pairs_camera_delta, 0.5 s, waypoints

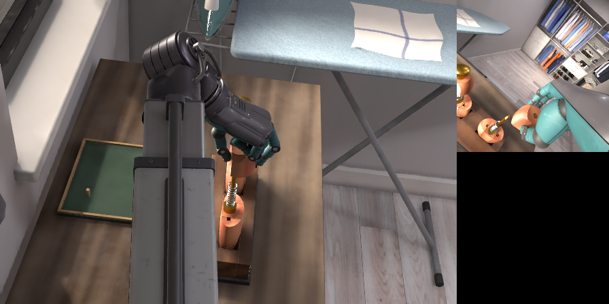R 27 4 1093, -4 70 71, 100 2 4, 37, tips 15 20 122, 24 72 123, 6 72 123, -8 28 64, -17 31 57. Base. Camera 1053, 9 -72 -69

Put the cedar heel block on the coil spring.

position x=-1 y=-16 z=+24 rotation rx=-1.4 ry=-0.8 rz=+0.8 grip=-14 thumb thumb_x=+2 thumb_y=+18 thumb_z=-4 index index_x=-1 index_y=-10 index_z=-2 middle middle_x=+0 middle_y=-9 middle_z=-2 ring ring_x=+0 ring_y=+0 ring_z=-2 little little_x=+1 little_y=+0 little_z=+1
